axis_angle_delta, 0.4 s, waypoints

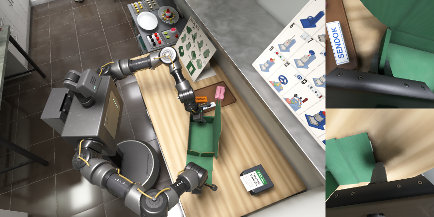R 565 -301 22, 1 6 -100, -11 -99 -6, 0. L 644 101 35, 47 -5 -88, -10 -99 0, 9. Base. Camera 489 -530 1183, -9 53 -84, 100 3 -9

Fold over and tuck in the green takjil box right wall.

right position: 0.4 1.7 3.0; rotation: 1.00 -0.09 0.02 16.0; gripper: 0.0
left position: 0.2 0.1 -1.8; rotation: -0.20 -0.95 -0.24 2.2; gripper: 0.7
base: 0.0 0.0 0.0
